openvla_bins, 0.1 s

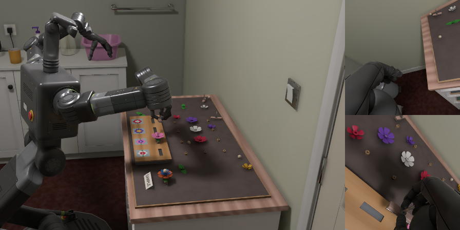R -59 27 1794, -19 95 26, 96 13 25, 3, tips 18 34 106, 18 57 108, 6 45 63, -10 43 56, -22 42 51. L -381 -308 2081, -2 90 43, -84 22 -50, 96, tips 15 12 123, 21 -106 124, 4 -106 125, -13 -107 122, -28 -104 102. Base. Camera 893, 2 -90 -43

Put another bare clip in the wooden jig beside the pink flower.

124 135 135 125 131 132 1 128 128 128 128 128 128 128 128 128 128 128 128 128 128 128 128 128 128 128 128 128 255 128 128 128 128 128 128 128 128 128 128 128 128 128 128 128 128 128 128
